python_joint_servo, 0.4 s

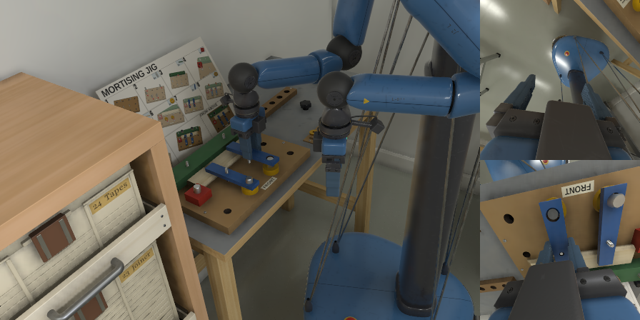R joints -42 7 95 0 -102 -113, 374 53 870, -1 0 -100, 42 91 0, 32. L joints 0 -51 145 0 -94 0, 139 216 925, 0 0 -100, 0 -100 0, 94. Torso joints 756. Base. Camera 93 1064 1596, 24 -78 -58, -97 -22 -11
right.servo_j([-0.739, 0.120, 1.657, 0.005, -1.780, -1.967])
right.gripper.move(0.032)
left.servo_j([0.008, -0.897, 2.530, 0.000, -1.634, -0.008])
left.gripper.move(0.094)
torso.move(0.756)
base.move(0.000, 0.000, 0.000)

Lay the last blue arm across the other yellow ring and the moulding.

right.servo_j([-0.739, 0.118, 1.636, 0.004, -1.757, -1.967])
right.gripper.move(0.021)
